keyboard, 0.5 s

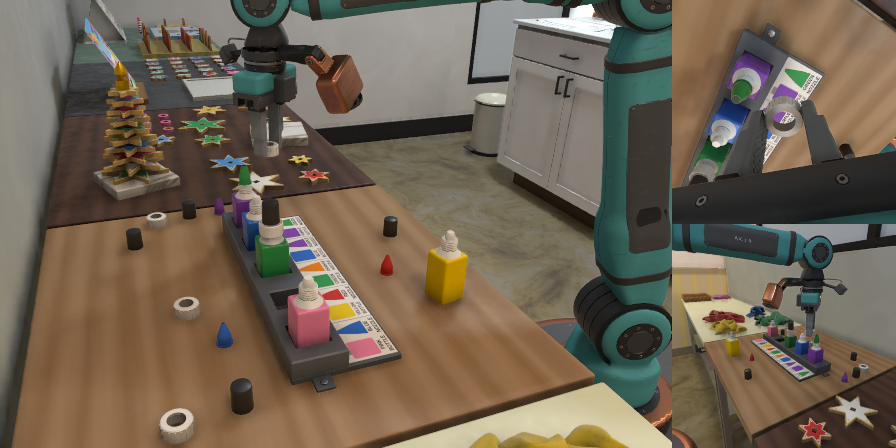R -105 297 886, 0 100 0, 46 0 89, 33. Base. Camera 454, 1 44 90, 100 -2 0

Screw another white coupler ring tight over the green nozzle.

> a28 f6 s22 q18 x10
